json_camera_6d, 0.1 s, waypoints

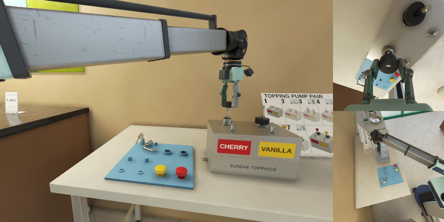R 248 -33 615, -1 98 19, 40 18 -90, 48. Base. Camera 1100, 1 -98 -19
{"arm": {"position": [0.248, -0.033, 0.615], "rotation": [0.915, -0.071, 0.398, 0.404, 0.179, -0.897], "gripper": 0.048}, "base": [0.000, 0.000, 0.000]}

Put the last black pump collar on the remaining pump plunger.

{"arm": {"position": [0.248, -0.023, 0.617], "rotation": [0.917, -0.069, 0.392, 0.398, 0.179, -0.900], "gripper": 0.043}, "base": [0.000, 0.000, 0.000]}
